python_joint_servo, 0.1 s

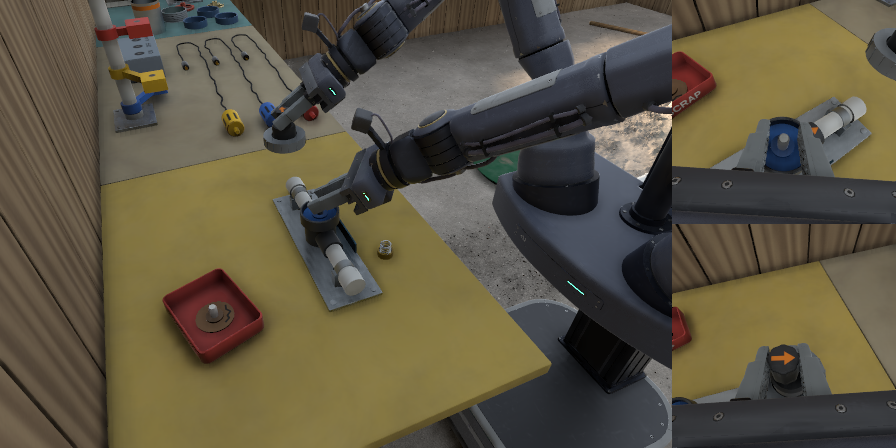R joints 50 17 52 109 -94 27 -109, 571 -327 166, 79 -14 -60, -18 -98 0, 27. L joints -29 48 11 95 65 -18 97, 560 -161 97, 66 -48 -58, -60 -80 0, 28. Torso joints 401. Base. Camera 746 397 544, -27 -71 -65, -93 37 -2
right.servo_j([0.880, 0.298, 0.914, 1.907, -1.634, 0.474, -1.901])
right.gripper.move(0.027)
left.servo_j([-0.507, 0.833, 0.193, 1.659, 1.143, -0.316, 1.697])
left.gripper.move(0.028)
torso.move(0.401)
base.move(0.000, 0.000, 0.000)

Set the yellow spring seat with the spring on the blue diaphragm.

right.servo_j([0.880, 0.297, 0.915, 1.908, -1.633, 0.474, -1.901])
right.gripper.move(0.018)
left.servo_j([-0.525, 0.797, 0.176, 1.681, 1.194, -0.306, 1.664])
left.gripper.move(0.046)
